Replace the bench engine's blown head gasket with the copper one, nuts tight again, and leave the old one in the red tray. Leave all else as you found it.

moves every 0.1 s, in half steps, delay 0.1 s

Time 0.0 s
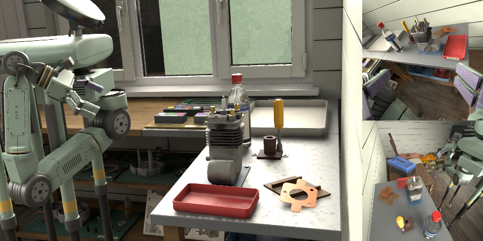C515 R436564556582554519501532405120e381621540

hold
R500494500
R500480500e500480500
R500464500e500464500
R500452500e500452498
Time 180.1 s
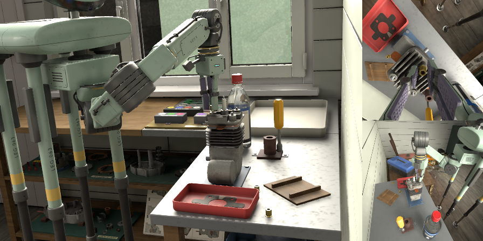C515 R518576572500600500445500584020e466546504

R500500500500382500500e504506499
R500500500500384500500e500500500
R502500500500386500500e498496500
R500498500500384500500e500500500
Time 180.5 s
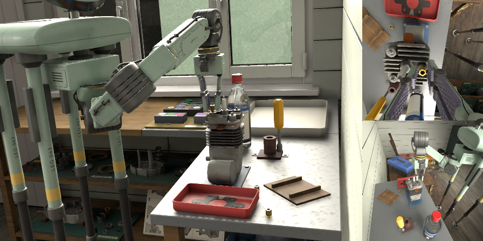C515 R518576572500600500401500517020e466546504

R500500500500386500500e504506499
R500500500500386500500e502500502
R500500500500384500500e498496500
R500500500500384498500e502500502
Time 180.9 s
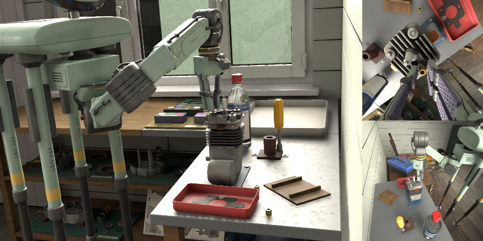C515 R518576572500600500422500438020e467546505

R500500500500384498500e498498500
R500500500500382500500e498498500
R500500500500394500500e492488503
R500500500500430500500e492488503
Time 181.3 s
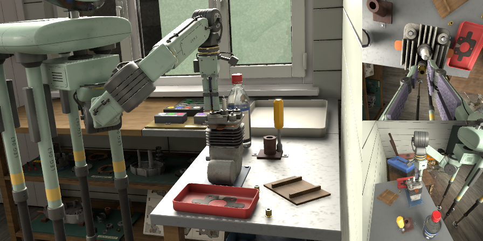C515 R518575572500600500493500400020e466546504

hold
hold
hold
R500500500500536500489
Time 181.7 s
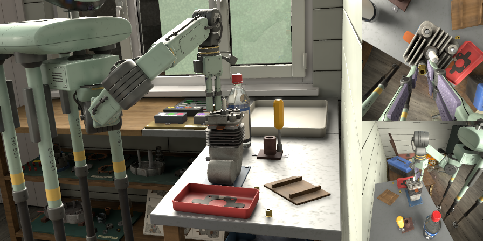C515 R518575572500600500524500403020e465544505

R500500500500572500500e471458509
R500500500500596500500
R500498498500610500500e481474507
R499498496500616500500e496496501
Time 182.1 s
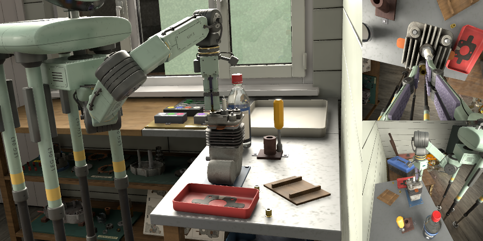C515 R518576572500600500482500402012e461538506

R500498498500618500500e502504500
R500498498500616500500e500500500
R500498498500616500500e496494503
R498498498500616500500e500500500
